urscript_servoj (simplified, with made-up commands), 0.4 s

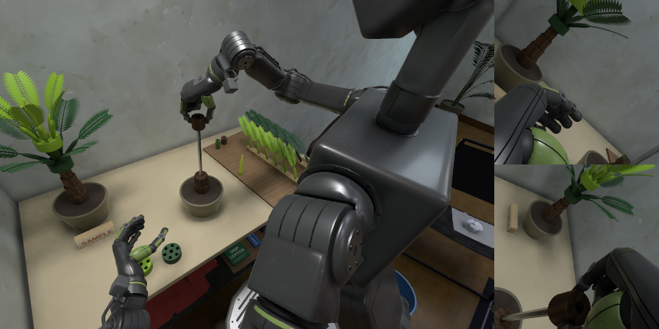R joints 77 17 -57 108 54 -98 32, 469 7 383, 10 -13 -99, 76 65 -1, 19, tips 15 23 124, 15 70 125, 6 45 63, -10 42 56, -22 42 51. L joints -25 58 -6 106 -1 27 133, 395 254 207, 25 -97 -8, -97 -24 -2, 58, tips 15 -11 124, 21 -83 126, 4 -83 125, -13 -84 122, -28 -85 109. Torso joints 448. Base. Camera 28 416 745, 40 -64 -66, -80 -60 9
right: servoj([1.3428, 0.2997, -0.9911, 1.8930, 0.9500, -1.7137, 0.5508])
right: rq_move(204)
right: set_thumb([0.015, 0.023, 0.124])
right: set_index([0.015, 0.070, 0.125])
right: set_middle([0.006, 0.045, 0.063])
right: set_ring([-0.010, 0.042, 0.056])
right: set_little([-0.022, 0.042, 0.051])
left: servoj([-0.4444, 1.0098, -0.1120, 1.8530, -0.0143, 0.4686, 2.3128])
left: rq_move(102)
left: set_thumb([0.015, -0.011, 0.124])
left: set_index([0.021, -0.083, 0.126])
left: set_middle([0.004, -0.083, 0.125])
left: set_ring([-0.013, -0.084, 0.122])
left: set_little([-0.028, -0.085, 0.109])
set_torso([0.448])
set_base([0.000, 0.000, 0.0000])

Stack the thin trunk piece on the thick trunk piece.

right: servoj([1.3209, 0.3038, -1.0069, 1.9051, 0.9265, -1.7043, 0.5645])
right: rq_move(244)
right: set_thumb([0.016, 0.037, 0.121])
right: set_index([0.017, 0.056, 0.122])
right: set_middle([0.007, 0.045, 0.063])
right: set_little([-0.021, 0.041, 0.051])
left: rq_move(101)
left: set_thumb([0.015, -0.010, 0.124])
left: set_index([0.022, -0.083, 0.125])
left: set_ring([-0.012, -0.084, 0.121])
set_base([0.000, 0.000, 0.0003])
